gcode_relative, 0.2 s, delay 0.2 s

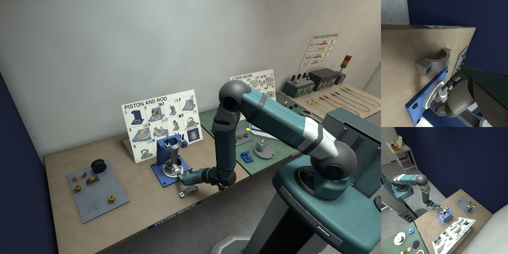R 286 -417 52, -15 -88 -45, 98 -7 -18, 21, tips 15 22 124, 15 72 125, 6 43 74. Base. Camera 690 140 856, -47 -64 -61, -85 52 10

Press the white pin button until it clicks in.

G91 G1 X0.2 Y-4.3 Z-0.1 A0.0 B-0.1 C-0.3 S20.6
